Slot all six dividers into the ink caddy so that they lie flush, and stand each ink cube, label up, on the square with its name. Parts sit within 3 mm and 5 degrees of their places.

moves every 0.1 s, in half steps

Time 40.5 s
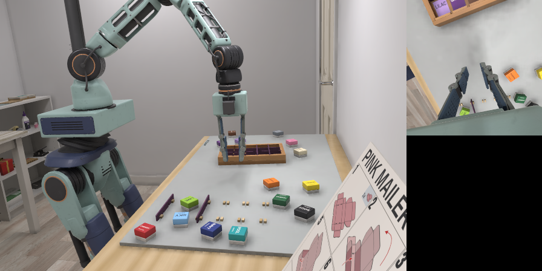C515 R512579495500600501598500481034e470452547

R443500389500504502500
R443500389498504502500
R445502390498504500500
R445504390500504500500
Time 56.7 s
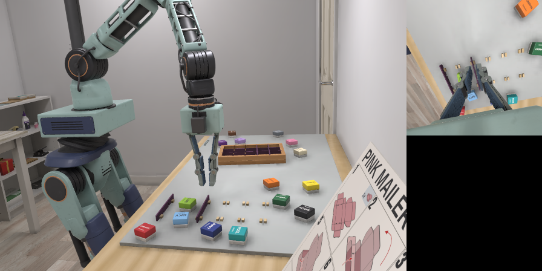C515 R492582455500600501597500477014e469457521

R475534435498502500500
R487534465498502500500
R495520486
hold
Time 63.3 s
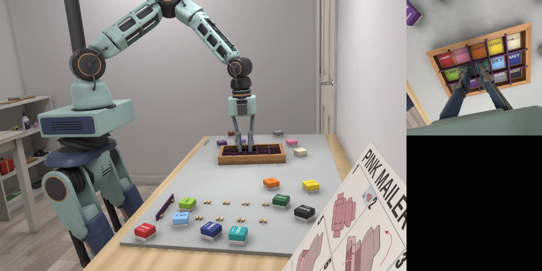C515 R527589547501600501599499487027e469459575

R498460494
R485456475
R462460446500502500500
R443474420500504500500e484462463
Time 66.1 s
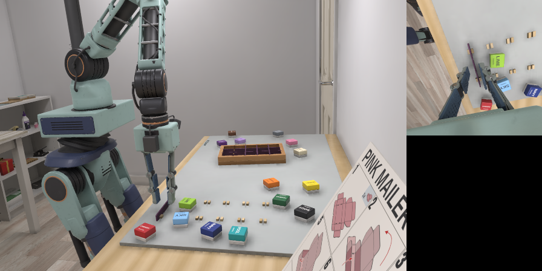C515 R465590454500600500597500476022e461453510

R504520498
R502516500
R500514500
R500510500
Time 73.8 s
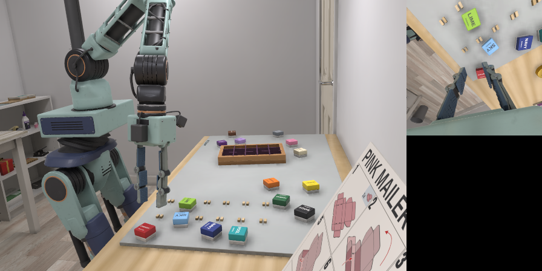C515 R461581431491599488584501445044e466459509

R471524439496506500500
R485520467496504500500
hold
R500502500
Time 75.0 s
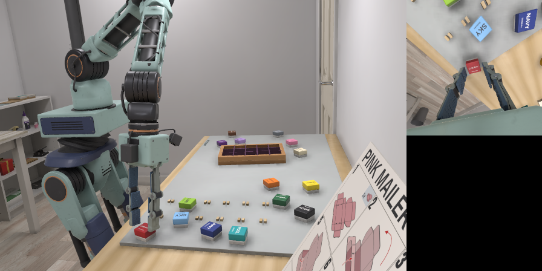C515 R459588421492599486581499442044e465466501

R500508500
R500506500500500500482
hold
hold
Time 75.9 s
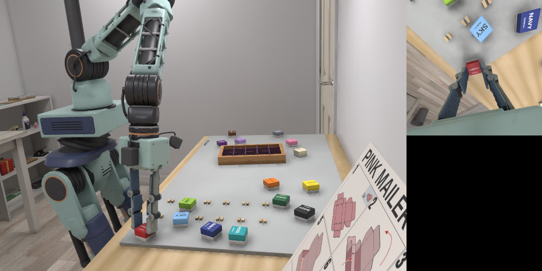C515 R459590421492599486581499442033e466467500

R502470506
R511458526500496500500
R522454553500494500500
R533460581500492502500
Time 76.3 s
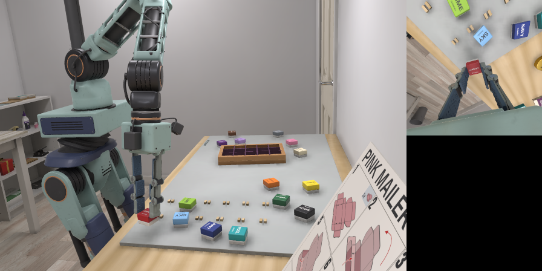C515 R461581427493599485583498444033e465460507

R540474602502490502500
R545488612502490500500e508464588
R545496614502488500500
R547500616500488502500
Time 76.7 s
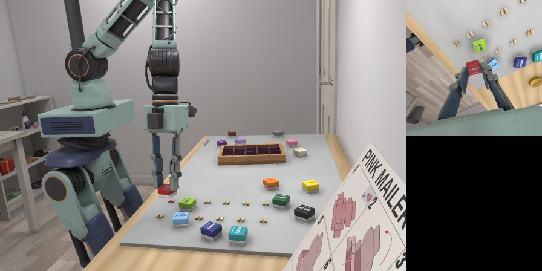C515 R470578451494599485587498451033e466451526

R547500616500488502500
R547500616502488500500
R547500616502488500500
R545500612502490500500
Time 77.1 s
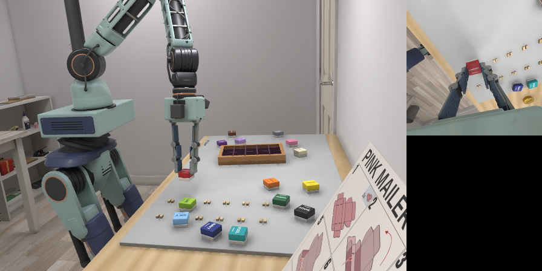C515 R479578474494599484591499458033e465446546

R547500616502490500500
R545500614502488500500
R545500614500488500500e482502583
R547500616500488500500e480508585
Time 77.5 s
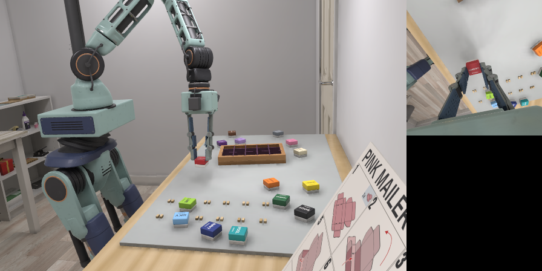C515 R490578502495599484594499467033e461445564

R547500616500488500500
R547500616502488500500
R547500614502488500500
R545502616502488500500
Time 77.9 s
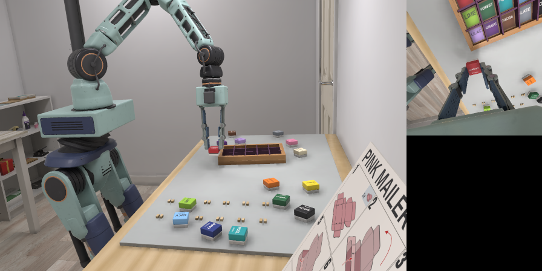C515 R500577528496598483597499476033e456448581

R545502616500488500500
R543502610500490500500
R542504602502490500500
R533508579502492500500
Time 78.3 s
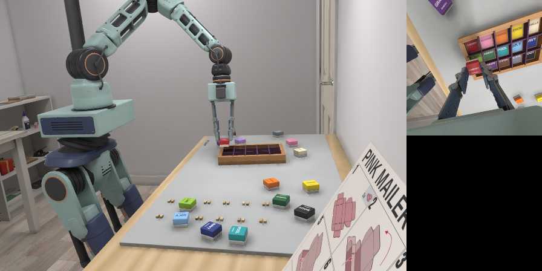C515 R510578552497598483599500484033e452452593

R522512551500494500500e497520528
R511508524e499512516
Re498502504
R500500500502500498500
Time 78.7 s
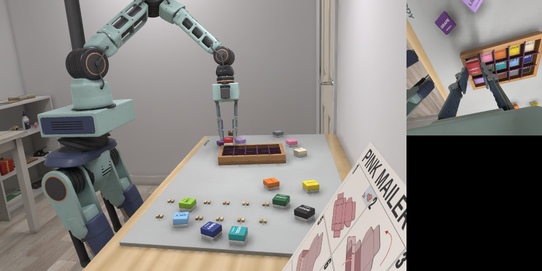C515 R513580559498598482599500487033e452455597

hold
hold
R500504498502500500500
R500510498
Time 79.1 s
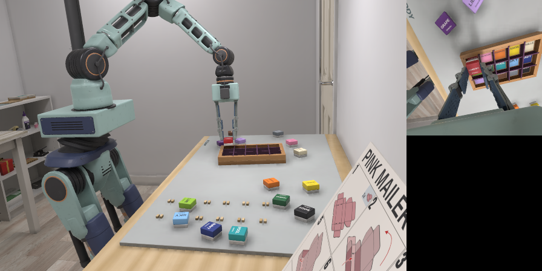C515 R513580559498599483599499487033e452455596

R500514498502500500500
R498518500
R498520500
R500520500
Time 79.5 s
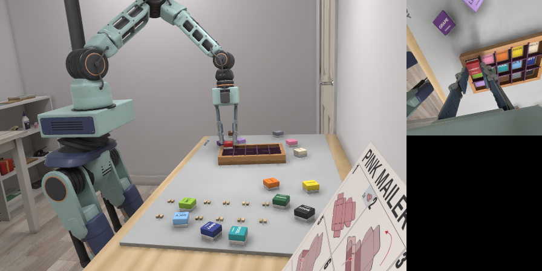C515 R513584559498599484599500487033e454457596

R502516500
R500512502
R500508502
hold
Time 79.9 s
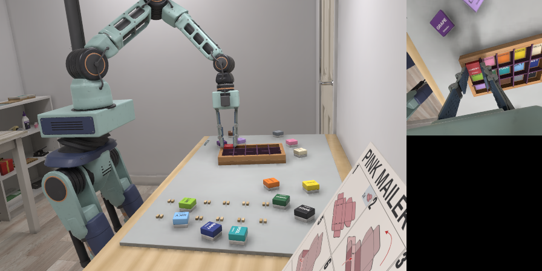C515 R513586559498599484599499487033e455458596

R500502500
hold
R500502500502500500510
R500502500502500500508
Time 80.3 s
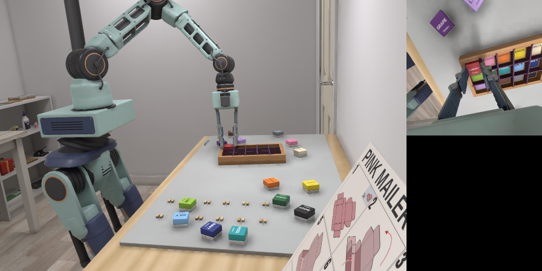C515 R513586559498599485599499487036e455458596

hold
hold
R498500500500500500503
R500492500
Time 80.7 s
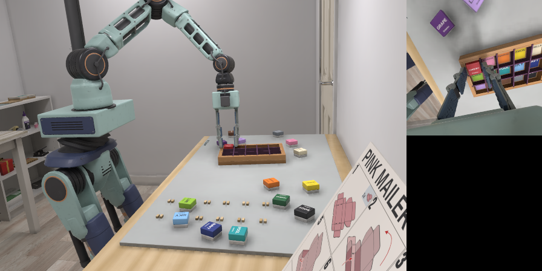C515 R513586559498599485599500487044e455458595

R500484502
R497476514502494500500
R495472530504488502500
R492476556508476502500
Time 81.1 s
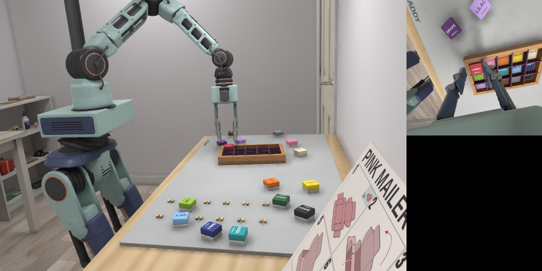C515 R512582562498599486600500491044e452454595

R489484580514466503500
R484498593516460503500
R484510595516460501500
R487524574512470501500e498500502
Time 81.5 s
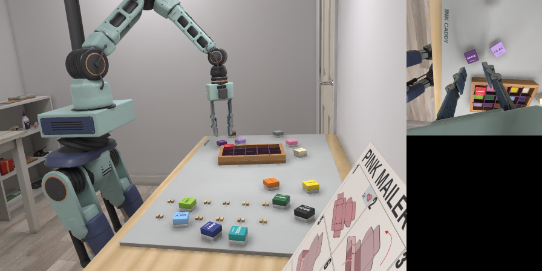C515 R508581584500600498597501522044e448449594

R492528544508482500500e508510504
R497520522506490500500e508506500
hold
hold
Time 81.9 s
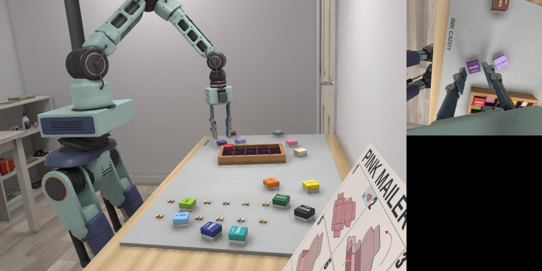C515 R508585587500600501596500529044e449451594

hold
R498512498
R498524496
R498524496
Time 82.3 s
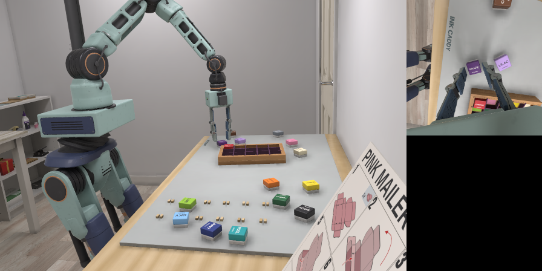C515 R507588587500600501596500529044e450452594

R498518498
R498512500
R500508500500500500482
hold
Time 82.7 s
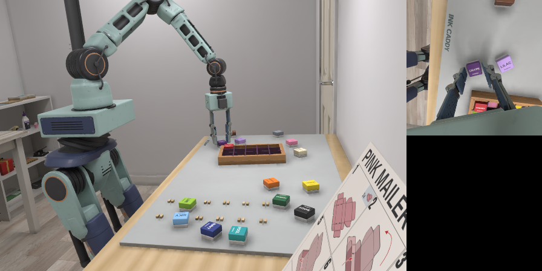C515 R507590587500600501596500529039e452453594

hold
hold
hold
R500500500500500500492
R500498500
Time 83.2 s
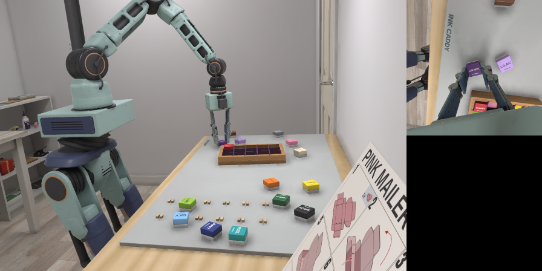C515 R507590587500600501596500529033e452453594

R500486498
R502470494500502500500
R507456474500508500500
R512450448498514500500
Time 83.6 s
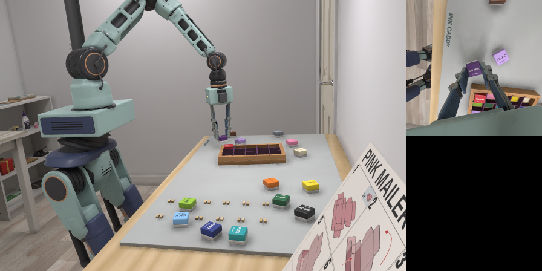C515 R508585584500600501597500526033e450450593

R520456417498520500500
R527468395500526500500
R529484379500528502500
R531494379500528500500
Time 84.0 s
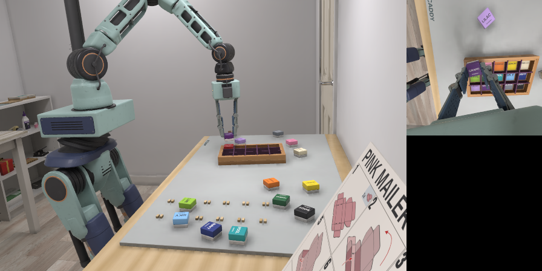C515 R514577560500600501600500506033e454447583

R529502387498528500500e542518462
R527504393498526500500e542524466
R519508419498520500500
R514510443498514498500
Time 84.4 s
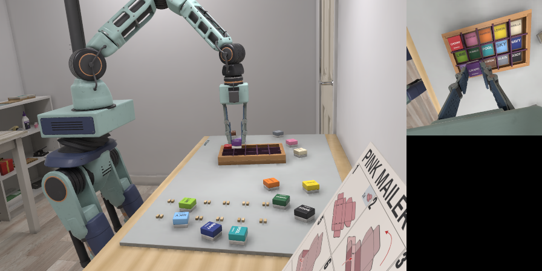C515 R519578539500600500599501488033e463451575

R507508474
R500504492500502500500
hold
hold
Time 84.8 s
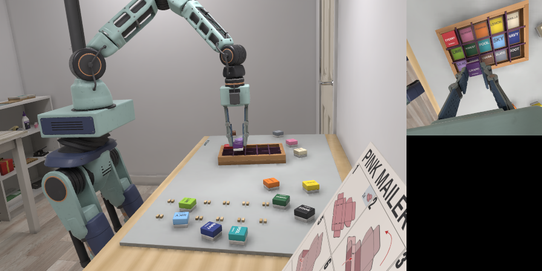C515 R520579537500600500599500486033e464452573

R502508502502500500500
R504516502
R504520500502500500500
R502520502
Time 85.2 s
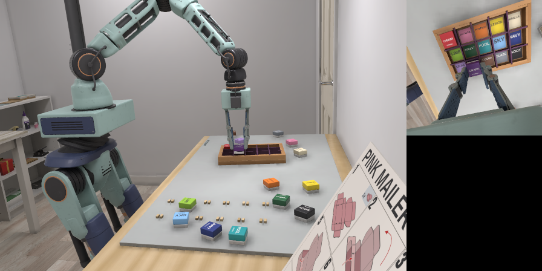C515 R521583537500600501599500486033e466454572

R500518502
R500518500
R500516500
R500512500
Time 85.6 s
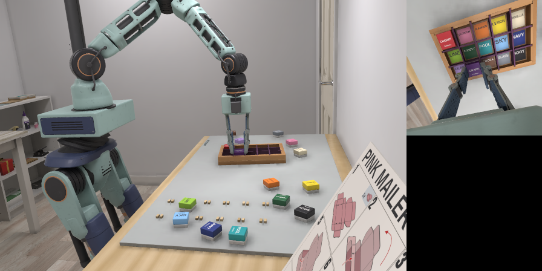C515 R520586537500600501599500486033e468456572

R500506500
hold
hold
hold
R500500500500500500510
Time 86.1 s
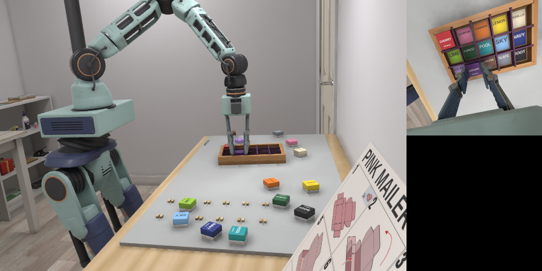C515 R520587537500600502599500486033e468456571

R500500500500500500508
hold
hold
R500496500500500500503
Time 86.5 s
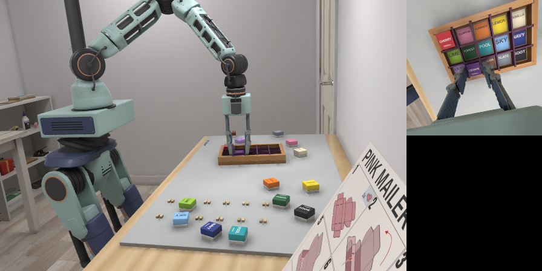C515 R521587537500600501599500486041e468456571

R500488500
R502480494500498500500
R505474482500496500500
R510474462500492500500
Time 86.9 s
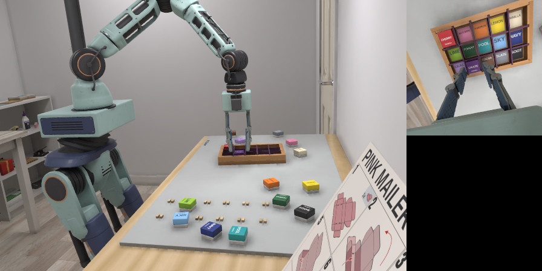C515 R521583535500600501599500487044e467454571

R515476439500488500500
R520484415500484500500
R524492399500480500500
R525500393500480500500e531526437
